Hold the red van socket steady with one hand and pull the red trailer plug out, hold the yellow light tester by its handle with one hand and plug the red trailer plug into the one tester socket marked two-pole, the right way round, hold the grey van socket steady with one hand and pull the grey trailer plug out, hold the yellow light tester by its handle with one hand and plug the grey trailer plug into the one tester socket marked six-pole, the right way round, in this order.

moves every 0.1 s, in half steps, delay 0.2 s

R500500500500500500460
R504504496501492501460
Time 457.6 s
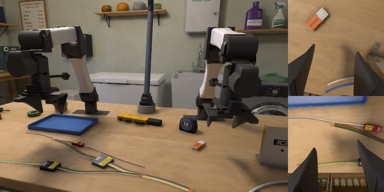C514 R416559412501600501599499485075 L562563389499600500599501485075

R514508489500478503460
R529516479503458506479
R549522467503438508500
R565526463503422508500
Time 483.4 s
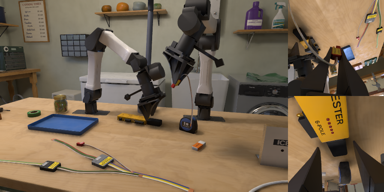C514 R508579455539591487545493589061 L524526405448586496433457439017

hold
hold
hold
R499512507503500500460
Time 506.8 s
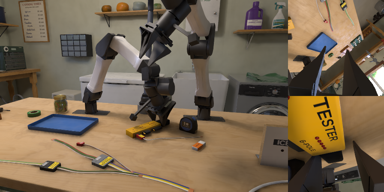C514 R518583451541582540439492579061 L498504389429569488438430464037

R504512484
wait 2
R498482473494502497500
R491452458494504494500
R470430428496518493500
R450422403496534493500
R435436378496550490500
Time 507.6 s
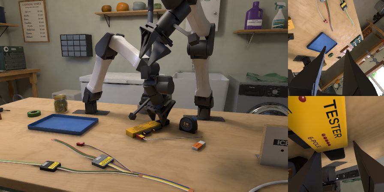C514 R516580448542582539440493580061 L498504389429569488438430464037

R428458362497562489500
R415476355496570487500
R401484355496572487500
R386488362498572487500
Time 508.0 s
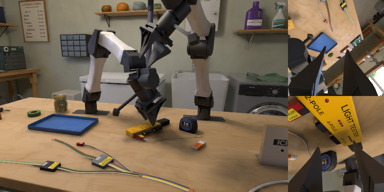C514 R505573427554581524465495594061 L498504389429569488438430464037

R379490372498570487500
R369488380498570487500
R360488391497570486500
R355498402500568486500
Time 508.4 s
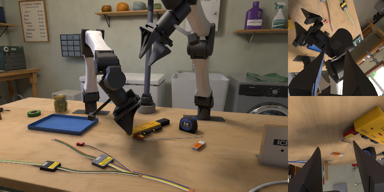C514 R485572404563577497507498600061 L498504389429569488438430464037

R361512414501564487500
R400526430501550490500
R447536445500534494500
R478540468
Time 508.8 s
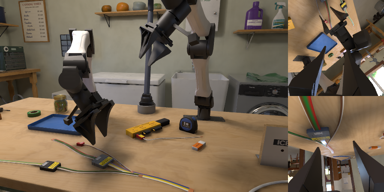C514 R464573389563574475541497591061 L498504389429569488438430464037

hold
hold
R496516501
R499516501
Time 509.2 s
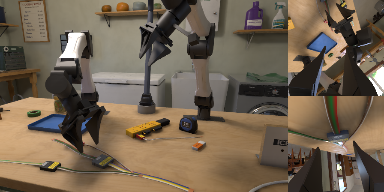C514 R458576382561571465553497585061 L498504389429569488438430464037

R511522497
R523530491
R531540488
R538546487503500500500
